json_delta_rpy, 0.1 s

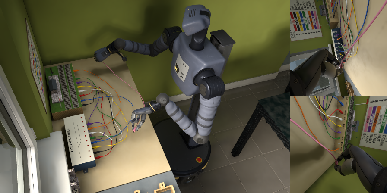R 484 -468 121, 21 -70 -68, 90 41 -14, 0, tips 14 36 124, 17 57 126, 7 45 63, -10 43 56, -22 42 51. L 448 142 107, 54 62 -57, -76 65 -1, 0, tips 14 -35 125, 16 -57 127, 6 -45 64, -10 -43 57, -22 -41 51. Base. Camera 798 962 1413, -29 -59 -76, -92 38 5

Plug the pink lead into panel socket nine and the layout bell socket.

{"right": {"position": {"x": 10.0, "y": 1.9, "z": -1.9}, "rotation": {"roll": -0.3, "pitch": -0.9, "yaw": 3.9}}, "left": {"position": {"x": 9.4, "y": -9.8, "z": 3.3}, "rotation": {"roll": -0.3, "pitch": 0.3, "yaw": -3.6}, "thumb": {"thumb_x": 0.0, "thumb_y": -1.2, "thumb_z": -0.9}, "index": {"index_x": 0.6, "index_y": 1.8, "index_z": -1.0}, "ring": {"ring_x": -0.9, "ring_y": 0.1, "ring_z": -0.8}}}
